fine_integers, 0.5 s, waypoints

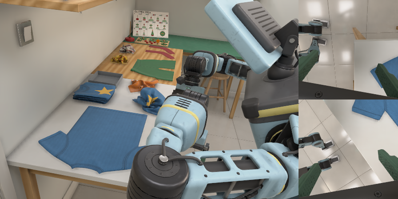R 402 -112 171, -3 37 -93, 98 -15 -9, 110. L 334 155 162, 0 0 -100, 100 -1 0, 110. Base. Camera 255 740 691, 30 -82 -49, -92 -39 9
40225,-11211,17128,-21498,-18135,-3233,11000,33403,15478,16193,-22319,-22039,-25,11000,0,0,0

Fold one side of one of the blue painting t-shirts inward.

40086,-15345,16494,-22350,-22079,11,11000,33397,15473,16220,-22322,-22044,-25,11000,0,0,0
